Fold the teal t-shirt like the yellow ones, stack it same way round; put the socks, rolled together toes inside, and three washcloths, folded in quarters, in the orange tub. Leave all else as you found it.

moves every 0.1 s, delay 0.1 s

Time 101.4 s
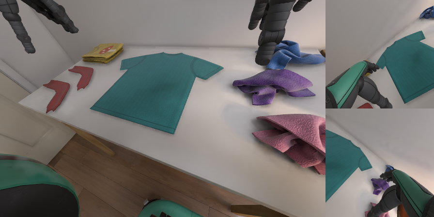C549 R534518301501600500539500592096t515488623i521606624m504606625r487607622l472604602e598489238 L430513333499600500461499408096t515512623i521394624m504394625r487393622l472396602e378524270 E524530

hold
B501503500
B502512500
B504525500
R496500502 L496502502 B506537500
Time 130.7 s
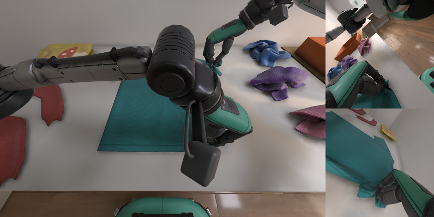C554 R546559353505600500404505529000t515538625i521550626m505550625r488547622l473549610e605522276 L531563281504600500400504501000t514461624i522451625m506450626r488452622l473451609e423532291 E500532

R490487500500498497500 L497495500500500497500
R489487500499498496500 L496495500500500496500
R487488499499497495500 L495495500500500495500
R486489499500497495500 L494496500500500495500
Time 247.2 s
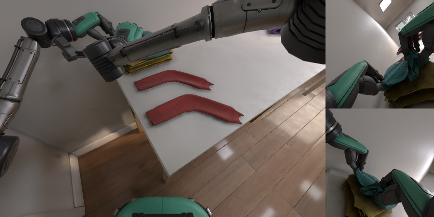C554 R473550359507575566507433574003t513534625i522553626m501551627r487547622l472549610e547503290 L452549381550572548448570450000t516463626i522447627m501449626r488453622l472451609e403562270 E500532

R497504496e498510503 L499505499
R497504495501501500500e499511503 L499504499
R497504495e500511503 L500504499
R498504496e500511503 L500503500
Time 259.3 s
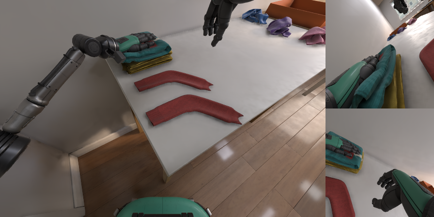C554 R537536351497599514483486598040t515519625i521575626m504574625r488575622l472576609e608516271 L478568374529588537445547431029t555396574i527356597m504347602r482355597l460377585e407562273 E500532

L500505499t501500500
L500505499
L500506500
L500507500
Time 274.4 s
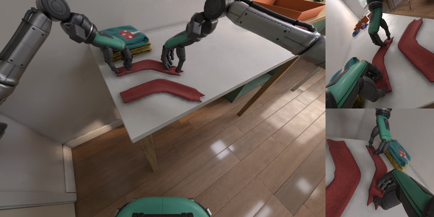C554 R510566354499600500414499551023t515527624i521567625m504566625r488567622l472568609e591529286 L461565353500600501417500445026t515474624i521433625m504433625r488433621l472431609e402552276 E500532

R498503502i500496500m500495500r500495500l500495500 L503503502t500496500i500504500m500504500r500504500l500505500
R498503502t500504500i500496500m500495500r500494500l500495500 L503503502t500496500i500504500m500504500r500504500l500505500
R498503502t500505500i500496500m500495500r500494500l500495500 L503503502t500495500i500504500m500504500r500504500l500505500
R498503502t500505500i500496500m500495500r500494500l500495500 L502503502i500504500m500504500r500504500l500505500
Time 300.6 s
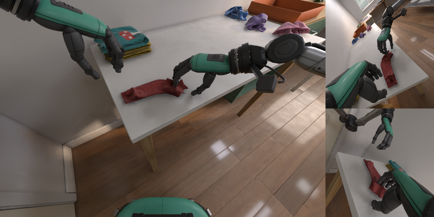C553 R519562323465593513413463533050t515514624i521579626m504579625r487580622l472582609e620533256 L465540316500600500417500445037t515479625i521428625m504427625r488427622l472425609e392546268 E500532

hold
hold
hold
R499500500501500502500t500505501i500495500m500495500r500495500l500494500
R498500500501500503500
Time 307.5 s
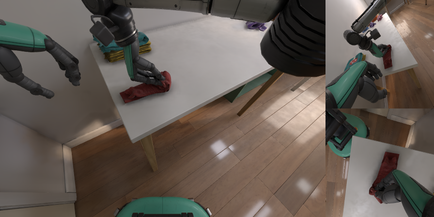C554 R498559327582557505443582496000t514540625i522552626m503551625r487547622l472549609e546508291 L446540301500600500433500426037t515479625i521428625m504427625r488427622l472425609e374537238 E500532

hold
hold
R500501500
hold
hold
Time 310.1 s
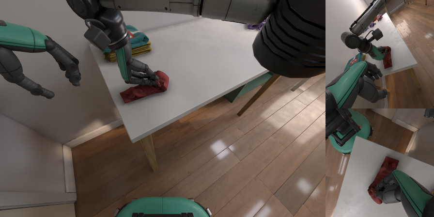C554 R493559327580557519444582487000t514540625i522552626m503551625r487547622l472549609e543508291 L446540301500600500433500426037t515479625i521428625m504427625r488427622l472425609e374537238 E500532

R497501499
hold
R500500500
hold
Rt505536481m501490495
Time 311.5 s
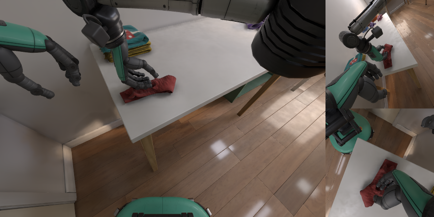C554 R491558327577560522442580483022t515528624i521565625m504565626r487565622l473566609e543508291 L446540301500600500433500426037t515479625i521428625m504427625r488427622l472425609e374537238 E500532

Ri500499500
hold
hold
hold
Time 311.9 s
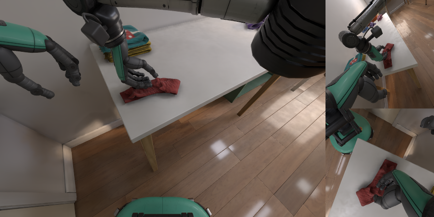C554 R491558327577560521442580483020t515529624i521564625m504565626r487565622l472567609e542508291 L446540301500600500433500426037t515479625i521428625m504427625r488427622l472425609e374537238 E500532

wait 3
R496497499500500502500 Lt500504500i500496501m500496500r500496500l500496500
R493494498 Lt500509500i500491501m500491500r500490500l500491500
R492491497500500503500 L500499500499500500500t500511500i500489500m500489500r500489500l500489500
R492490497499501504500
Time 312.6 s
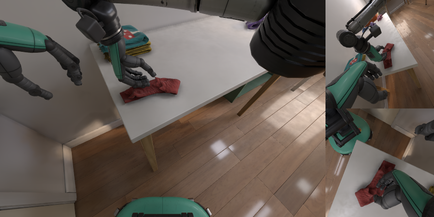C554 R489557326576562521441579483020t515529624i521564625m504565626r487565622l472567609e542508291 L446540301500600500433500426048t515484625i521422626m504422626r488421622l472419609e374537238 E500532

R496489498499501506500 L501499500500501500500
R499488499498501508500
R502485501497502511500 L502499501500502500500
R503483501497502512500 L503500502
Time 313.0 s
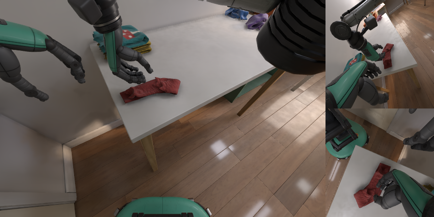C554 R487552326569570519433572482020t515529624i521564625m504565626r487565622l472567609e544506291 L446540301500600500432500427059t515490625i521416625m504416625r488416622l472413609e375537239 E500532

R504482501497503513500 L504500503500502500500
R505483501497503514500 L505499503500502500500
R506487501496503515500 L506499503500502500500
R507491502496503515500 L506500504500502501500
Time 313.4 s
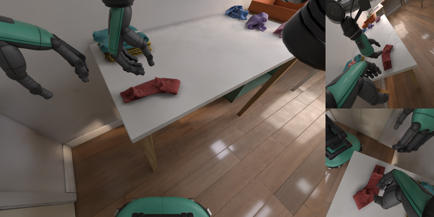C554 R488545326554583513419556483020t515529624i521564625m504565626r487565622l472567609e553506292 L448540302500600499430500429059t515490625i521416625m504416625r488416622l472413609e376539242 E500532

R507495502498504512500 L507500505499503502500
R508498502500506510500 L508500505498503502500
R510499503500507509500 L509500506498503503500
R512500503500507509500 L510500506498504503500
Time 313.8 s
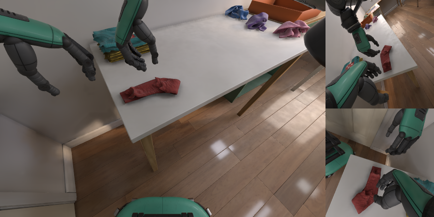C554 R490544327541591508410541487020t515529624i521564625m504565626r487565622l472567609e563509292 L450540304498600498427497431060t515490625i521416625m504416625r488416622l472413609e379541250 E500532

R513500504500507509500 L511501507497504503500
R515499504500508509500e527505495 L512501507497504503500
R517499504500507509500e528505493 L514501508498504504500
R519499505500507509500 L515501508498503504500
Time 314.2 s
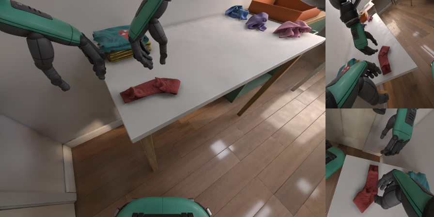C554 R496544328527596504404527498020t515529624i521564625m504565626r487565622l472567609e574512291 L455540307493600493423490437060t515490625i521416625m504416625r488416622l472413609e385543260 E500532

R520500505500507509500 L515502508498503503500
R521501506500507509500 L515503509498503503500
R521500506500506508500 L516502510498503503500
R522499506500506508500 L516501509498503503500e513494516
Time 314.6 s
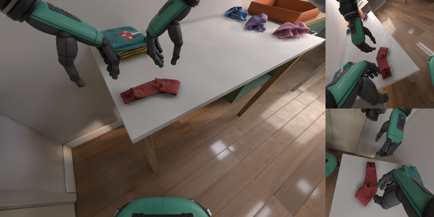C553 R504544331514599502401514508020t515529624i521564625m504565626r487565622l472567609e586517287 L462542312487599491421484440060t515490625i521416625m504416625r488416622l472413609e391543269 E500532

R522499506500506508500 L516502509498503502500e509489513
R522499506501506507500 L516502509498503502500e510491513
R522500506500506507500 L515502509499503502500
R521500506500505507500 L515501508499503502500
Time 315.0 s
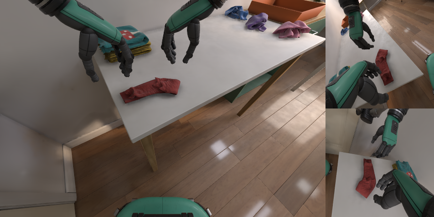C554 R513544334503600502402503517020t515529624i521564625m504565626r487565622l472567609e596520282 L468542316483598488419479445060t515490625i521416625m504416625r488416622l472413609e397539275 E500532

R520500505500504506500e517504487 L514502508499502502500
R519500505500504505500 L514502508499502502500e511493510
R517499505500504505500 L512501507499502502500e508490508
R514500504500504504500 L510501505499502501500e507492506
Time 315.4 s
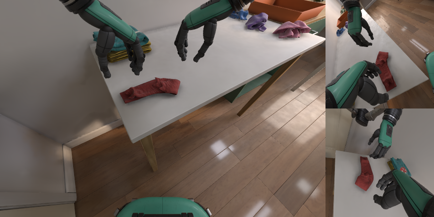C554 R521544336494600502403494524020t515529624i521564625m504565626r487565622l472567609e604523277 L474543319479597487418475448060t515490625i521416625m504416625r488416622l472413609e403537280 E500532

R509499502 L506501503e504496503
L502500501500500500500
R500500499500500500500
R499500500
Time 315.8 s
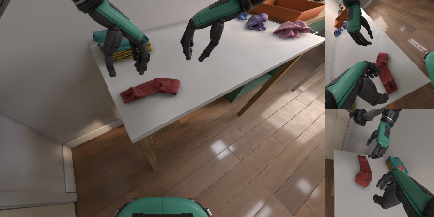C554 R525544337492600503404491527020t515529624i521564625m504565626r487565622l472567609e606524274 L477544320478596486418474449060t515490625i521416625m504416625r488416622l472413609e405535282 E500532

R499500499 L500500499
R496500494500500499500 L499503498
R493501489499500497500 L497507498501500499500
R490503487499500496500 L496510498
R487504485499500495500 L495512497501500499500
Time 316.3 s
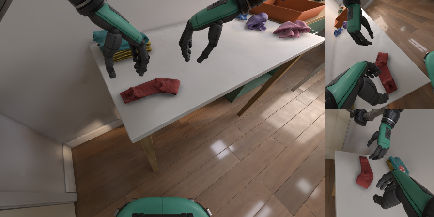C554 R523544335493600502404493527020t515529624i521564625m504565626r487565622l472567609e606524274 L476545320478597486418475449060t515490625i521416625m504416625r488416622l472413609e403536281 E500532

R486505486498500495500 L494513496501500498500
R486506487498500494500 L493514496501500498500
R485508489498500494500 L493515496501500498500
R485509491498500494500 L492515495
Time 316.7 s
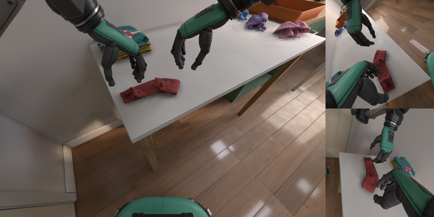C554 R518547329501600500404501527020t515529624i521564625m504565626r487565622l472567609e604522276 L474551319481597488417477449060t515490625i521416625m504416625r488416622l472413609e399540277 E500532

R486510493498500494500 L492514495501500499500
R487510495499500493500 L492513495502500498500
R487511499499500493500 L492512495
R487512503498500494500e483496511 L491511495501500498500
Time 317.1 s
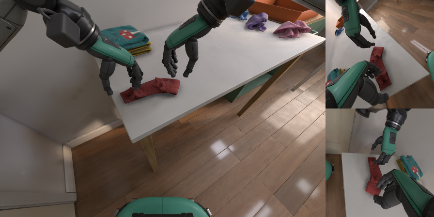C554 R512551325511599497404511527020t515529624i521564625m504565626r487565622l472567609e599521280 L470557317483598490417480448060t515490625i521416625m504416625r488416622l472413609e394543272 E500532

R489511505498500495500e485495509 L492510495
R491510504499500495500 L494508496
R495506502 L497504497
hold
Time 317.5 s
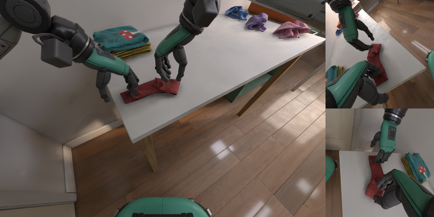C554 R507556327519598494406520526020t515529624i521564625m504565626r487565622l472567609e592520284 L467562315485598491416482448060t515490625i521416625m504416625r488416622l472413609e390545267 E500532

hold
hold
R500499500
hold
L500500500500500499500
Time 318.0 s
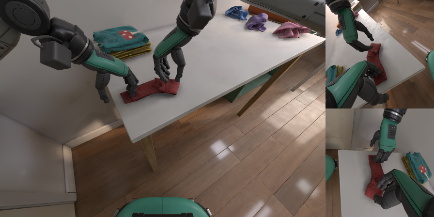C554 R507556327519598495406520526020t515529624i521564625m504565626r487565622l472567609e592520285 L467562315485598491416482448060t515490625i521416625m504416625r488416622l472413609e390545266 E500532

hold
hold
L500501500m500499499
hold
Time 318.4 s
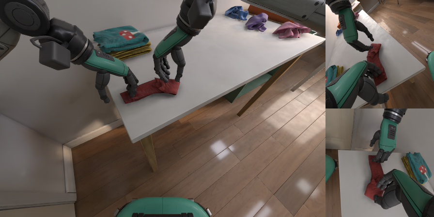C554 R507556327519598495406520526020t515529624i521564625m504565626r487565622l472567609e592520285 L467562315486599491416483448060t515490625i521416625m504416625r488416622l472413609e389545266 E500532

L499501499
L499501499
Lm500500501
hold
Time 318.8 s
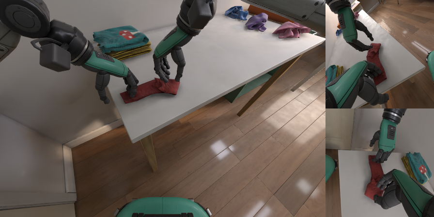C554 R507556327519598495406520526020t515529624i521564625m504565626r487565622l472567609e592520285 L467563315486599491416483448060t515491625i521416625m504415625r488416622l472413609e389545265 E500532

hold
hold
L500501500
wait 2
R500500500
R500503500
R500506500
R501508500
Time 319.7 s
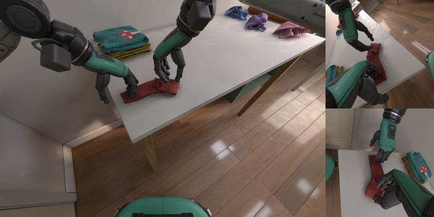C554 R507557327519598495406520526020t515529624i521564625m504565626r487565622l472567609e592520285 L467563315486599491416483448060t515491625i521416625m504416625r488416622l472413609e389545265 E500532

R501508500500500499500 Li500500501
R501508500
R500507500
R501504500
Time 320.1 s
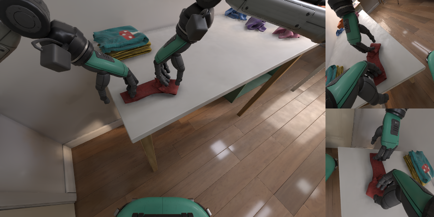C554 R507560327520598495406521526020t515529624i521564625m504565626r487565622l472567609e592521285 L467563315486599491416483448060t515491625i521416626m504416625r488416622l472413609e389545265 E500532

R503502499
R506501498 Li500500499
R508500497
R510500497500501500500 Li500499499
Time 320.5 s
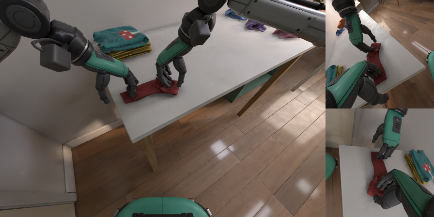C554 R509562327520598495406521526020t515529624i521564625m504565626r487565622l472567609e593522284 L467563315486599491416483448060t515491625i521416626m504416625r488416622l472413609e389545265 E500532

R511500497
R511500497
R510500497499501500500
R509500497499502500500
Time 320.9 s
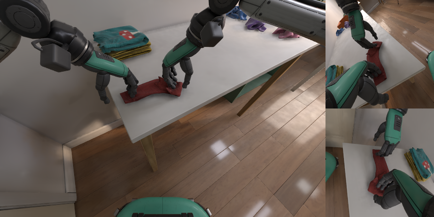C554 R514562326520598495406521527020t515529624i521564625m504565626r487565622l472567609e597523282 L467563315486599491416483448060t515491625i521415625m504416625r488416622l472413609e389545265 E500532

R508499498500502500500
R507499498 Li500500501
R507500498500501500500
R506500498
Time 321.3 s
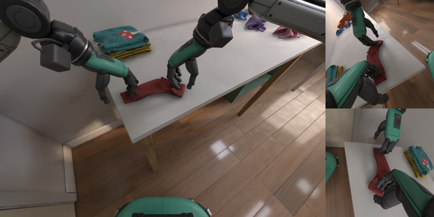C554 R517562325520598494407521529020t515529624i521564625m504565625r487565622l472567609e600523280 L467563315486599491416483448060t515491625i521416625m504416625r488416622l472413609e389545265 E500532

R505499498500501500500
hold
R501500500
hold
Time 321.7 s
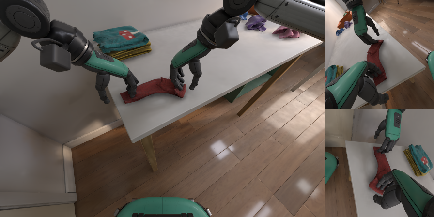C554 R519562324520598494407521531020t515529624i521564625m504565625r487565622l472567609e602523278 L467563315486599491416483448060t515491625i521416626m504416625r488416622l472413609e389545265 E500532

hold
R500495499499502499500t500497500i500503500m500503500r500503500l500503500 Li500500499
R501491498499504497500t500492500i500509500m500508500r500508500l500509500
R501489498499506496500t500489500i500512500m500511500r500510500l500512500
R500489498499507495500i500509500r500509500
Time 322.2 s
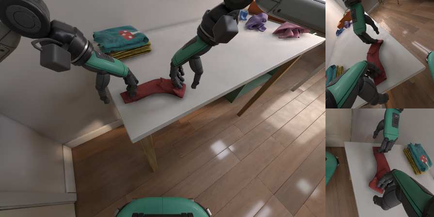C554 R519560323522597492409524534030t515524624i521570626m504570626r487570622l472572609e601522278 L467563315486599491416483448060t515491625i521416625m504416625r488416622l472413609e389545265 E500532

R497492500499506496500e493489504
R492496503
R486498506
R482499508
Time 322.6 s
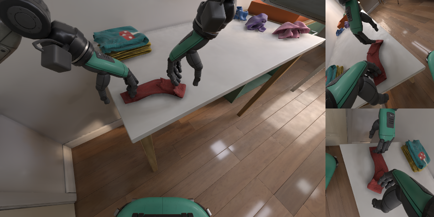C553 R517557324525596489412528540043t515518624i521576626m504576626r487577622l472579609e599519280 L467563315486599491416483448060t515491625i521416625m504416625r488416622l472413609e389545265 E500532

R482501509500500500500
R485504508 Li500499501
R489507505
R493509503 Li500500501
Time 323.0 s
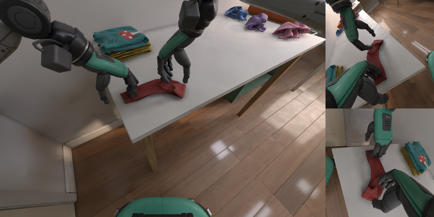C553 R510558328526596488412528539043t515518624i521576626m504576626r487577622l472579609e592519285 L467563315486599491416483448060t515491625i521415625m504416625r488416622l472413609e389545265 E500532

R497509501 Lm500499500
R500508500
hold
hold
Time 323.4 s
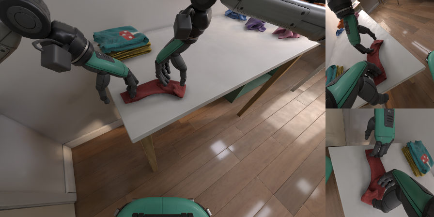C553 R509562328525596489412528539043t515518624i521576626m504576626r487577622l472579609e591520286 L467563315486599491416483448060t515491625i521416626m504416625r488416622l472413609e389545265 E500532

R500500500
Li500499499
hold
R502500499
R505500497 Lm499499501
R506500497
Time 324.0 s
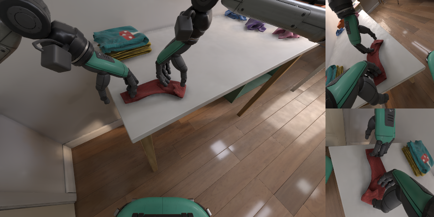C553 R509562328525596489412528539043t515518624i521576626m504576626r487577622l472579609e591521285 L467563315486599491416483448060t515491625i521415625m504415625r488416622l472413609e389545265 E500532

R507500497
R507500496
R507500496 Lm500499500
R507499496
